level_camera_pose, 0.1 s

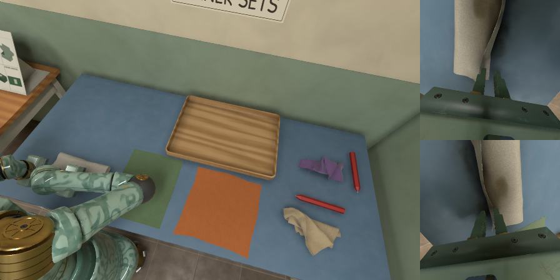R -459 848 316, 9 94 34, 24 -35 90, 18. L -612 853 351, 9 94 33, -23 34 -91, 18. Base. Camera 874, 4 85 53, 100 -5 0
R385712329509594534524465590018 L347713338509594533477534409018 B500500500

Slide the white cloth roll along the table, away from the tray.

R385712328509593534524464590024 L347713337509594533477534409024
